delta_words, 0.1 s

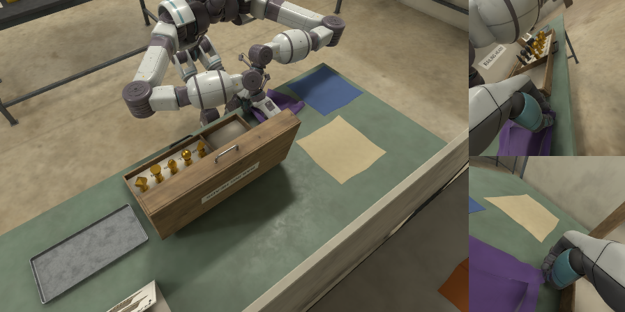R 130 1026 927, 1 100 -1, 68 -1 -74, 0, tips 20 54 150, 30 68 154, 6 64 152. L 21 1029 1074, 5 100 -2, 47 0 88, 0, tips 22 -47 154, 31 -64 155, 6 -59 154. Base. Camera 1056, -3 79 61, 100 4 0

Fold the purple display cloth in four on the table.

R right 0t504516493i499485494m499497498 L right 0 tipaway 0t503471488i498521491m500506497 B500500500
